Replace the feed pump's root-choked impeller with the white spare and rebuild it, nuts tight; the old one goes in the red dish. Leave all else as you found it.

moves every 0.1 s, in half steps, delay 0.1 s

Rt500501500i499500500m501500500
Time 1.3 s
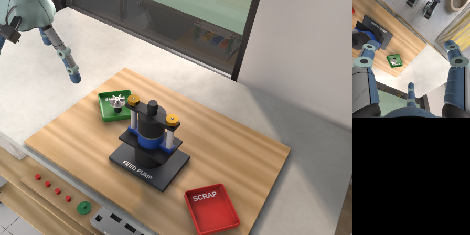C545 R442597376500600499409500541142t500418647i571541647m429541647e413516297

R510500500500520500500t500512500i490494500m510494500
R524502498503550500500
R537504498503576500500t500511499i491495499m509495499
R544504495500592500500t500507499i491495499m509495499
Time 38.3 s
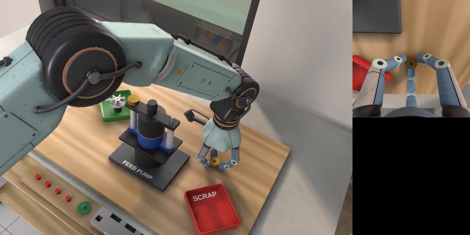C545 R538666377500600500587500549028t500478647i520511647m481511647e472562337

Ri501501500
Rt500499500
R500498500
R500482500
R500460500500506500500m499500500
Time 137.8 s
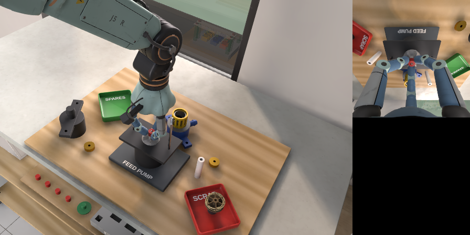C545 R496642378500600500454500589017t500485646i515508646m486508646e442532329

Rt500472500i523514500m477513500
Rt500473500i522513500m477513500
hold
hold
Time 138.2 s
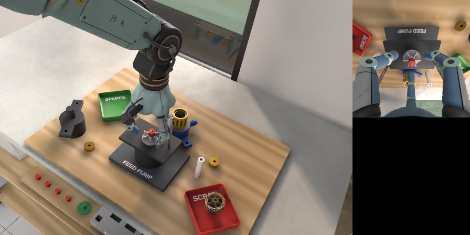C545 R496642378500600500454500589071t500455647i537522647m463521647e442532329

Rm497502500
hold
R500496500
R500482500
R500460500
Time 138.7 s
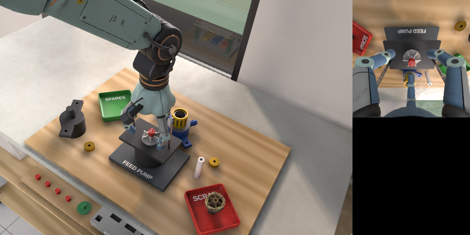C545 R496642378500600500454500589076t500453647i540523646m460523647e441532329

R498428499
R500402500
R502398501
R504408505499498502500
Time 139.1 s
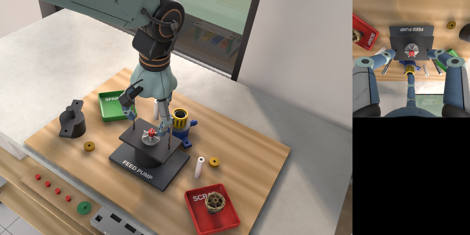C545 R496625379501600500454500589076t500453647i540523646m460523647e436527324

R511446518499492502500
R523486532500484500500
R537532550500474500500
R544564561500466500500
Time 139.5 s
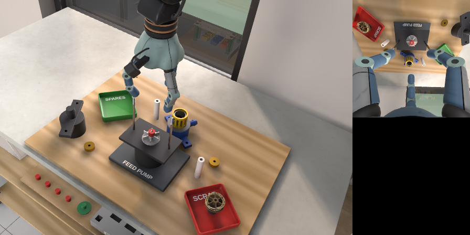C545 R501617385500600500444500583077t500453647i540523646m460523647e441531328

R548578569500462500500
R548582569500462500500
R543582560501464498500
R534580548501466498500
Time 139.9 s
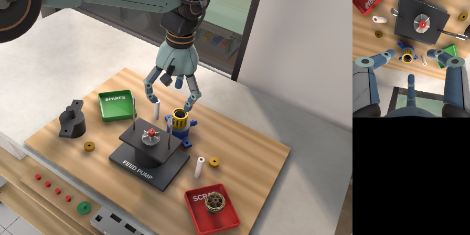C545 R510633398499600499425500566077t500453647i540523646m460523647e453547341

R521562528501476498500
R510542513501488498500
R502520504
R500506500501498498500
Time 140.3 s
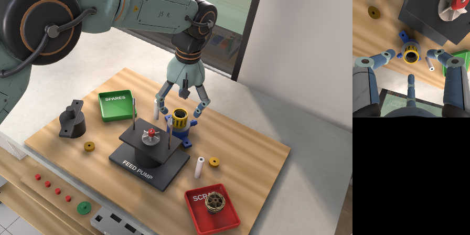C545 R514644403500600499416500554077t500453647i540523646m460523647e457554345

R500500500
hold
R500504500
R500522500
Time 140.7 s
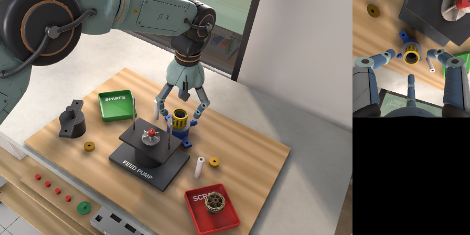C545 R514645404500600500415500553077t500453647i540523646m460523647e457553345

R500546500
R500566503
R500574503
R500560500
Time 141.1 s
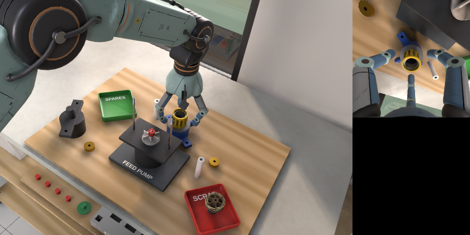C545 R514656404500600500415500553077t500453647i540523646m460523647e459558348

R500536500
R500516500
hold
hold
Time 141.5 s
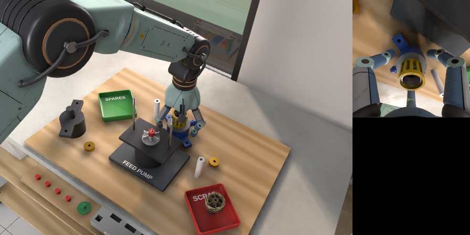C545 R514663404500600500415500553077t500453647i540523646m460523647e460561349

hold
R500500500t500512500i490494500m510494500
hold
Rt500512500i490494500m510494500
Rt500504500i499500500m504498500
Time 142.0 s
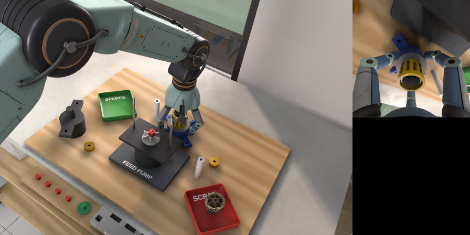C545 R514663404500600500415500553060t500463647i534520647m467519647e460560349

Rt500504498i494497498m505497498
Rt500508497i489493496m511494496
Rt500511496i485491495m514492495
Rt500511497
R500494500i486492496m513493496
R500484500
R500468500
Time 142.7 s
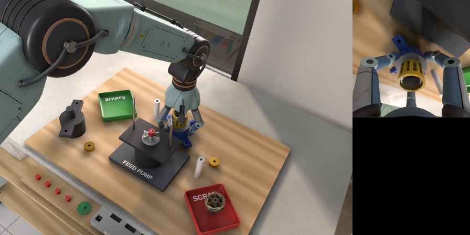C545 R514662404500600500415500553058t500463646i533519646m468518646e460560348

R500448500500496500500
R498426496500488500500
R494408491500480500500
R489398484500474500500
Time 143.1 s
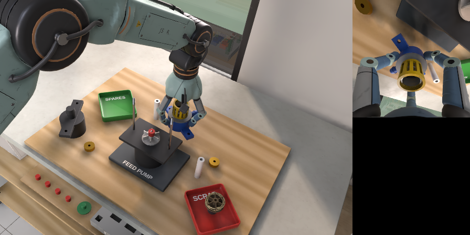C545 R514649403500600500412500548058t500463646i533519646m468518646e456553345

R481400476499474502500
R472406461499474502500
R463412450500472500500
R457420440500472500500
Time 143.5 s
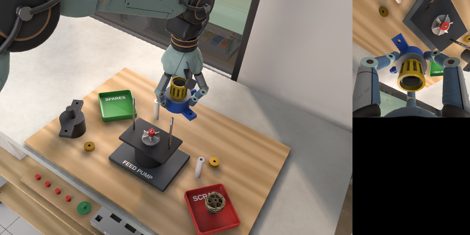C545 R509628397500600500404500529058t500463646i533519646m468518646e448539336

R454430435499474502500
R454446438497476500500
R459462444497480500500
R470482460499486502500
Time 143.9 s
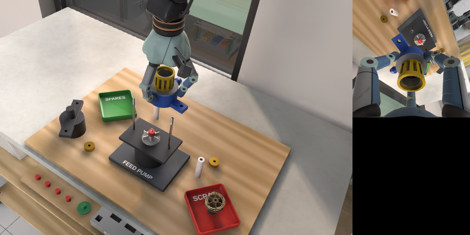C545 R499614383501600500401501510058t500463646i533519646m468518646e437528324

R486502479499492502500
R494510491499494502500
hold
R500502500
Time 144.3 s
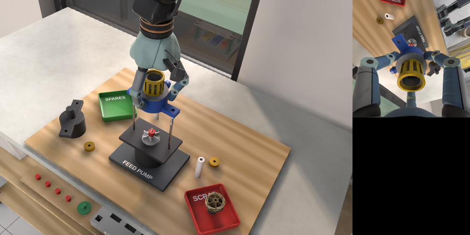C545 R496614379500600500400500504058t500463646i533519646m468518646e435526322

Ri487491496
hold
R500504500
R500512500
R500518503
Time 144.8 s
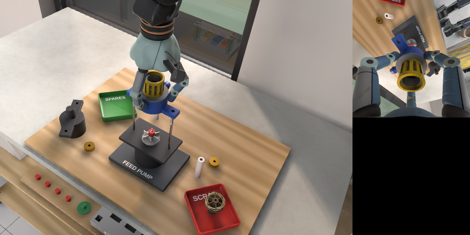C545 R496615379499600500400499504058t500463646i533519646m468518646e435526322

R500520503
R500530500
R500544500501500498500
R500562500
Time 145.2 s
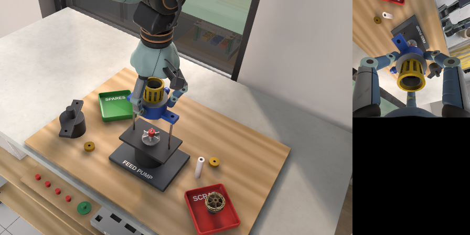C545 R496622379500600500400500504058t500463646i533519646m468518646e437527324

R502578501
R502578501
R500568500
R500550500
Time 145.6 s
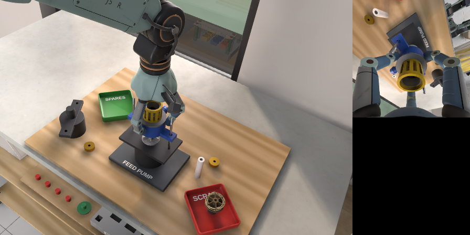C545 R496637379500600500400500504058t500463646i533519646m468518646e441531328

R500532500
R500516500
R500506500
hold
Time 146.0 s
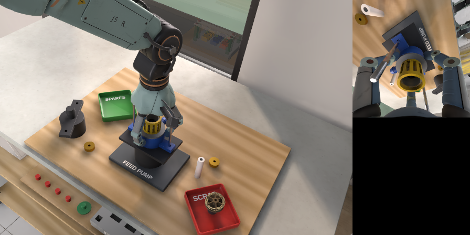C545 R496643379500600500400500504058t500463646i533519646m468518646e442533330

hold
R500502500t500505499i493496499m506496499
Rt500499500i499500500m501500500
Rt500498500i502501500m498501500
Rt500496500i504502500m497502500
Rt500492500i507504500m493504500
Rm493504500
Ri504502500
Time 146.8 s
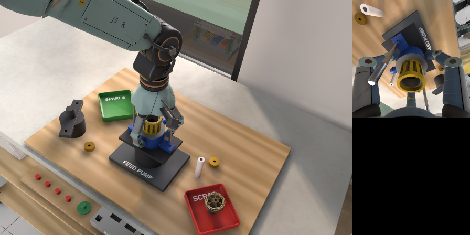C545 R496643379500600500400500504073t500456646i539522646m462522646e442533330

Ri501501500
R500490500
R500474500500498500500
R500448500500494500500
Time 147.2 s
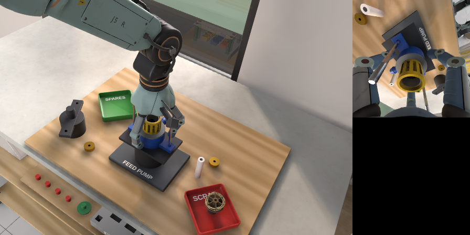C545 R496642379500600500400500503077t500454646i540523646m460523646e442532329

R500420503500490500500
R500412510500490500500
R500426520500492500500
R502452534499492502500
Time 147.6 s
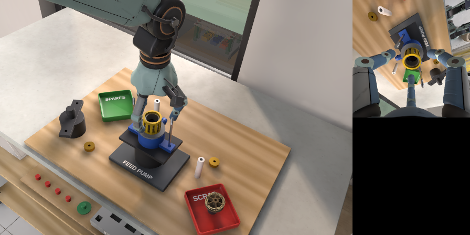C545 R496625381500600501400500497077t500454646i540523646m460523646e438528325

R503478550499492502500
R505506566500492500500
R506532582500490500500
R504552591500488500500
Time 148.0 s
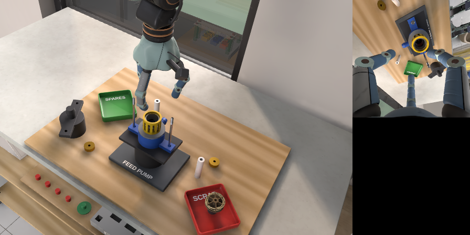C545 R497623393500600500400500491077t500454646i540523646m460523646e442535334

R506566592501488498500
R506572582501488498500
R504574568503490500500
R502568547503492500500
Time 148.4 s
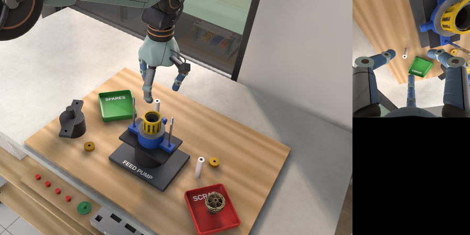C545 R498639413500600499402500481077t500454646i540523646m460523646e449549347

R502548521501494498500
R500528507
hold
R500504500
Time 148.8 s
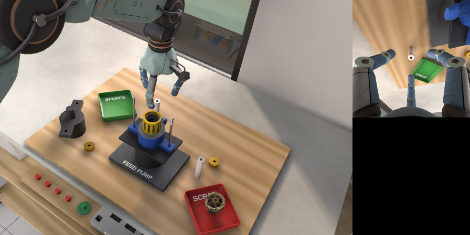C545 R498646416500600500402500478077t500454646i540523646m460523646e450553350

hold
hold
R502514501t500512500i490494500m510494500
R502532501
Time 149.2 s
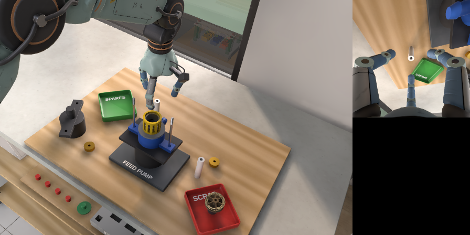C545 R498647416500600500402500478076t500454646i540523646m460523646e450554351

R502546501t500512500i490494500m510494500
R500550500t500505499i493496499m507496499
R501542498t500520494i475486490m525486490
R500524500t500506499i493496498m507496498
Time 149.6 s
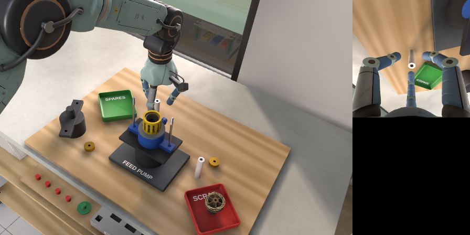C545 R499657416500600500402500478050t500468646i528516646m471516646e452558353

R500510500t500517494i480488491m520488491
R500504500t500490504i512507505m489507505
hold
Rt500487504
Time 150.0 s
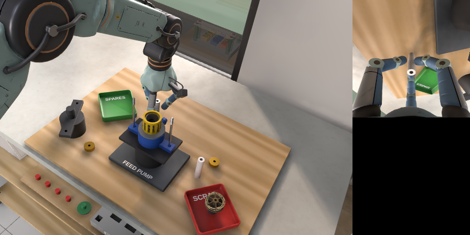C545 R499659416500600500402500478026t500477644i517510643m483510643e452558353

Rm493504502
hold
hold
Rt500506500i495497500m505497500
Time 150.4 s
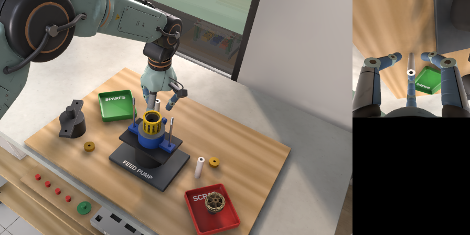C545 R499659416500600500402500478049t500468646i528516647m472516647e452558353

Rt500512500i490494500m510494500
Rt500512500i490494500m510494500
Rt500512500i489494500m511494500
Rt500511500i489494500m511494500
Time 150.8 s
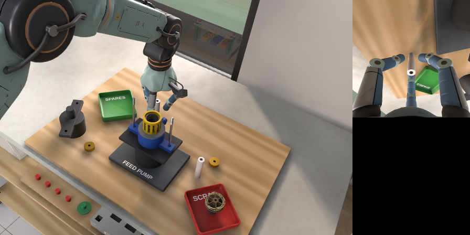C545 R499659416500600500402500478025t500480647i518511647m482511647e452558353

Rt500502499i497498498m503498498
Rt500506497i492495496m508495496
Rt500502499i498499499m502498499
Rt500505499i494497498m506496498
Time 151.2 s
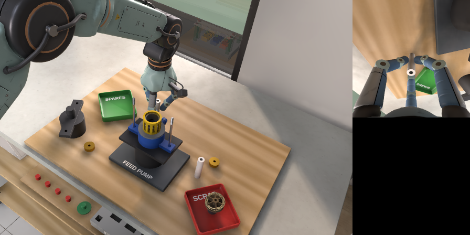C545 R499659416500600500402500478012t500486645i513507645m488507645e452558353

Rt500507498i490495496m510494496
R500498500t500509496i488493494m512493494
R500486500500498500500m511494494
R498468499500496500500
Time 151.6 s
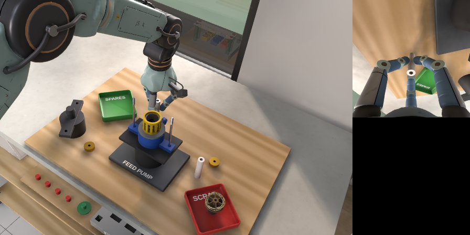C545 R499658416500600500403500478010t500487646i512507646m488506646e452558353

R498440493500492500500m511495494
R495416486500490500500
R488402473499488502500
R482396461499486502500
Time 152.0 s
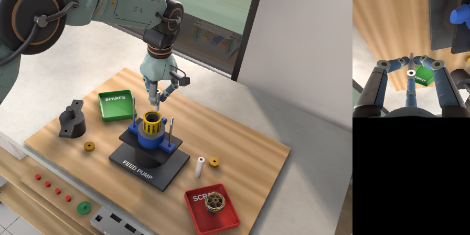C545 R498644414500600500404501472010t500487646i512507646m489506646e448549347

R477400448500486500500
R472404437500486500500
R468410426499486502500
R466418425499488502500
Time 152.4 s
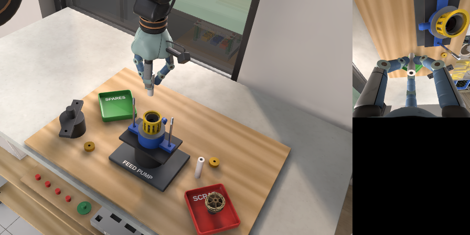C545 R492622402500600501408501462010t500487646i512507646m489506646e439533334

R468432429497488500500
R473450440497490500500
R481480458499494502500
R491504478499496502500
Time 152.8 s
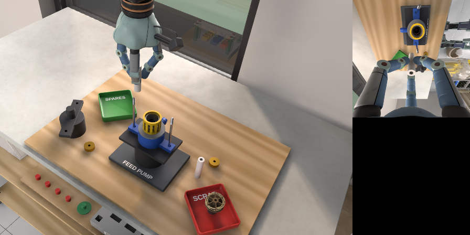C545 R486609387500600501411500454010t500487646i512507646m489506646e431525322

R496508492
R500504497
hold
hold
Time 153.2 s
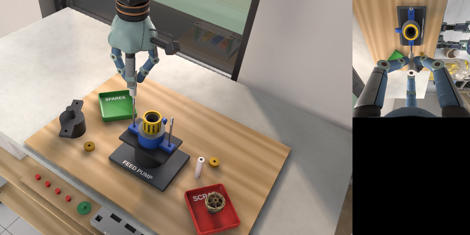C545 R485610386500600500412500453010t500487646i512507646m489506646e430525322

R500508503
R502516504
R502520501
R500524500t500508497m512495494
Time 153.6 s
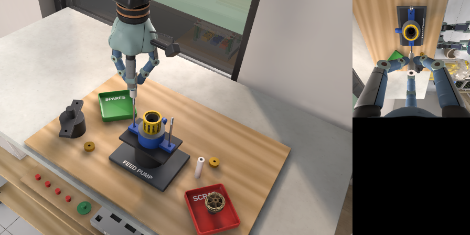C545 R485612386500600500412500453010t500487646i512507646m489506646e431525323

R500534500
R502546501
R502562501
R500574500
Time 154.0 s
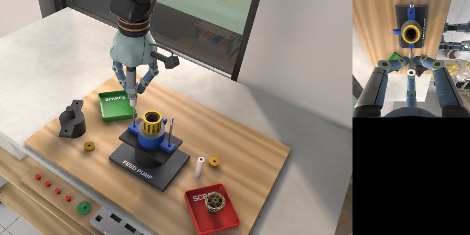C545 R485623386500600500412500453010t500487646i512507646m489507646e433527325

R500570500
R500558500
R500538500
R500522500
